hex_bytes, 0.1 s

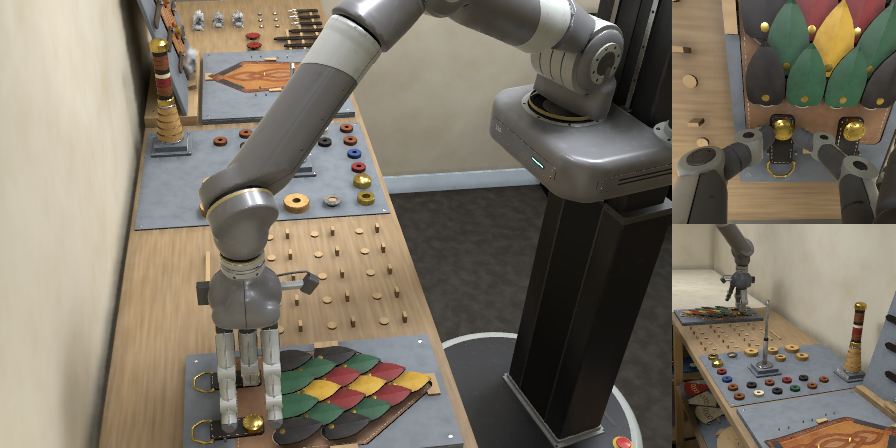R -115 808 765, 0 100 -3, 12 -3 -99, 18, tips 0 -22 175, 30 123 159, 0 19 178, -30 122 159. Base. Camera 861, 1 59 81, 100 -2 0

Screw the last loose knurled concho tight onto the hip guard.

800800800814830564E10800800800800800800800800800800800800800800800
